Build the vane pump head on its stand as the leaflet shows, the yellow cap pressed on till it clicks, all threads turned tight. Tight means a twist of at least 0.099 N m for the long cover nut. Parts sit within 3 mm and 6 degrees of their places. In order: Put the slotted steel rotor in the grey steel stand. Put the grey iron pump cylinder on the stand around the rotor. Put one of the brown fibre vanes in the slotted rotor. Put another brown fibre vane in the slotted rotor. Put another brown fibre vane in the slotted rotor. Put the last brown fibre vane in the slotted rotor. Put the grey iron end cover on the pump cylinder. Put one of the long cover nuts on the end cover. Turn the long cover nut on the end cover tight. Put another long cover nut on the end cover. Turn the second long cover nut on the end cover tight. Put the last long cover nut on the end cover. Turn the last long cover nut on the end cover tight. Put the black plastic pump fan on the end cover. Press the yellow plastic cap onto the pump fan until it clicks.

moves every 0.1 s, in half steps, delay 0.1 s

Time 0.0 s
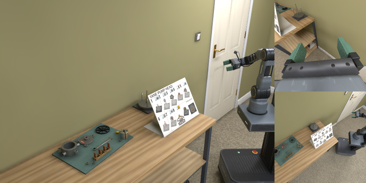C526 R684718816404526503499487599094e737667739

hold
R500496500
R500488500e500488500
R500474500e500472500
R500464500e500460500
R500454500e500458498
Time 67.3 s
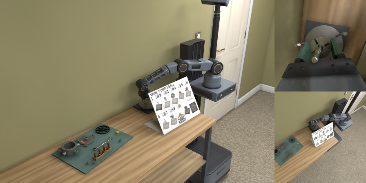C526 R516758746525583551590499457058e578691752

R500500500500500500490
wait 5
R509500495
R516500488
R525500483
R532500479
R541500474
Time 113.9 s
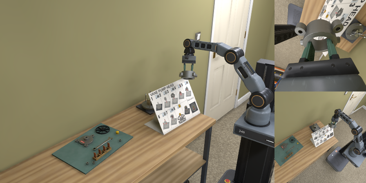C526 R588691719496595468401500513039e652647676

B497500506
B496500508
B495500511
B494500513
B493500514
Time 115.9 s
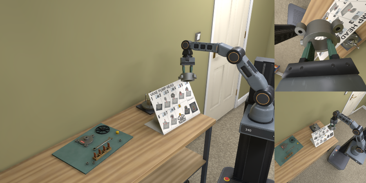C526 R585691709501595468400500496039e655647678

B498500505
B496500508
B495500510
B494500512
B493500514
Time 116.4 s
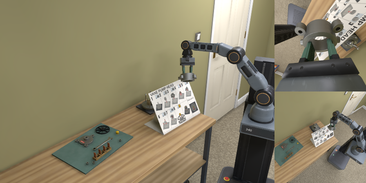C526 R585691708502595468400500494039e655647678

B492500516
B492500517
B492500517
B491500517
B491500517
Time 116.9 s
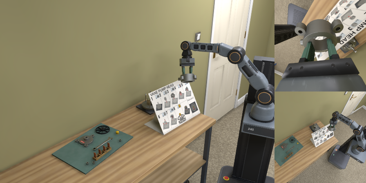C526 R584691704504595468401500488039e657647679

B492500517
B492500516
B493500514
B493500512
B494500510
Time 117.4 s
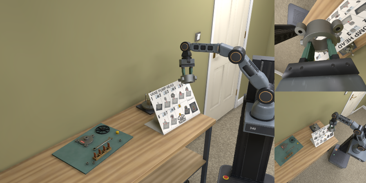C526 R584691701506595468402500483039e657647680

B496500509
B497500507
hold
B499500501
B499500501
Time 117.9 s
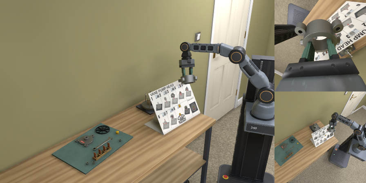C526 R584691699507595469402500480039e658647680

B498500503
B497500506
B496500509
B495500512
B493500513
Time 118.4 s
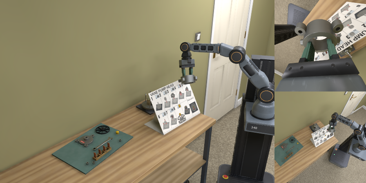C526 R584691698507595469402500478039e658647680

B492500515
B492500516
B492500517
B492500517
B491500517
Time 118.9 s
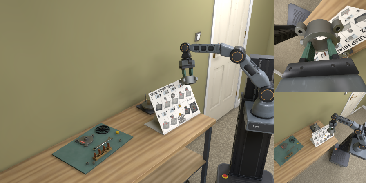C526 R584691695509595469404500473039e659647681

B491500517
B492500516
B493500515
B493500514
B494500512
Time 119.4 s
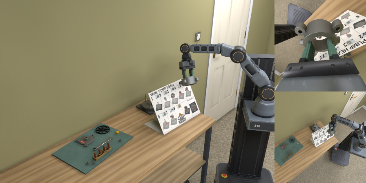C526 R584691691511595470406500467039e660647682

B495500510
B496500507
B497500505
hold
B499500501
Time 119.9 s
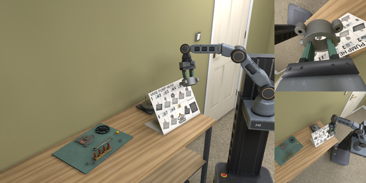C526 R584691689512595470407500464039e660647683

B499500502
B498500505
B496500507
B495500510
B494500512
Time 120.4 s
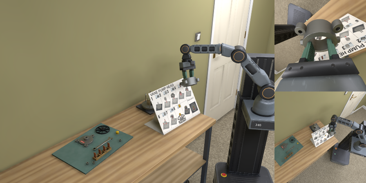C526 R584691689512595470407500462039e661647683

B493500514
B493500515
B492500516
B492500517
B491500518
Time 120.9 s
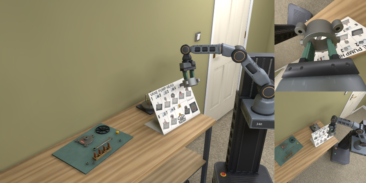C526 R585691685514595471410500457039e661647684

B491500517
B492500517
B492500516
B492500515
B493500513
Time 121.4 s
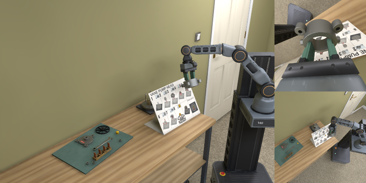C526 R585691682515595472412500452039e662647685

B495500511
B496500509
B497500506
B497500504
hold
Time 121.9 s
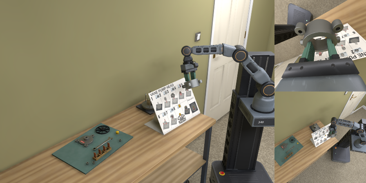C526 R586691679517595472414500449039e662647686

B499500501
B499500503
B497500505
B496500508
B495500511
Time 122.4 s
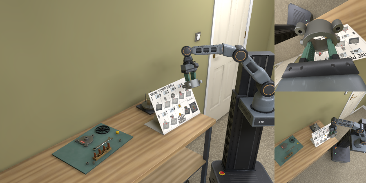C526 R586691679517595473415500448039e663647686

B494500513
B493500515
B492500516
B492500517
B491500517
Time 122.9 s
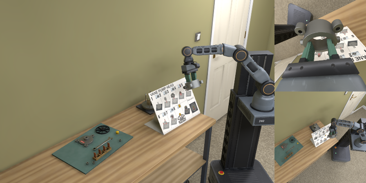C526 R587691676518595473417500444039e663647687

B491500517
B492500517
B492500516
B492500515
B493500514
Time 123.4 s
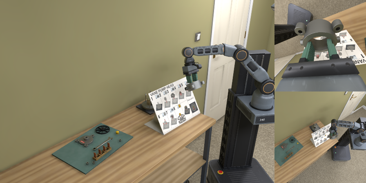C526 R589691672520595475422500438039e664647689

B494500512
B495500510
B496500508
B497500506
hold
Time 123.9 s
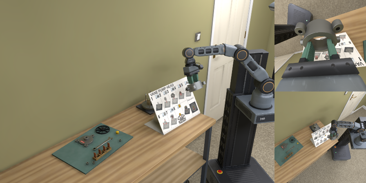C526 R590691670521595476424500435039e664647689

B499500501
B499500502
B498500504
B496500507
B495500509
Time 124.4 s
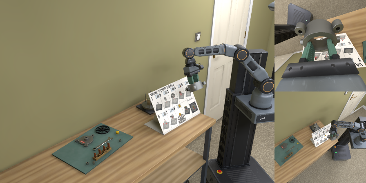C526 R590691670521595476425500434039e664647690

B494500512
B493500514
B493500515
B492500516
B492500517
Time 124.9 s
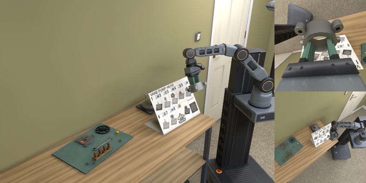C526 R591691668522595477428500431039e664647691

B491500517
B491500517
B492500517
B492500516
B493500514
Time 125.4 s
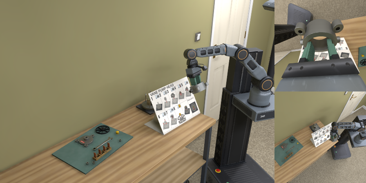C526 R593691664524595478432500426039e665647692

B493500513
B494500511
B495500509
B497500506
B498500504
